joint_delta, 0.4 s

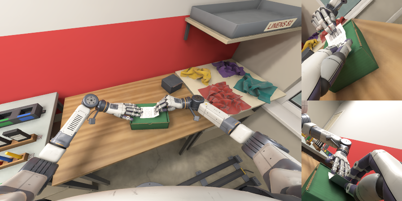R joints 35 36 -52 75 -34 63 78, 510 -65 838, 0 80 -60, 1 60 80, 0, tips 15 42 124, 23 53 125, 6 52 125, -11 43 56, -22 42 51. L joints 24 30 -26 88 85 -76 -68, 497 126 775, 0 -27 -96, -4 96 -27, 29, tips 56 -104 75, 26 -141 100, 5 -154 102, -18 -145 97, -40 -123 85. Torso joints 672. Base. Camera 127 -4 1379, 64 -3 -76, -5 -100 0

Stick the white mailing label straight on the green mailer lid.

R503501497496496500502501t501512495i499493497m499492495r500499500l501499500 L495494497478498507477500t500500500i501497496m499500501l500500500 B500500500
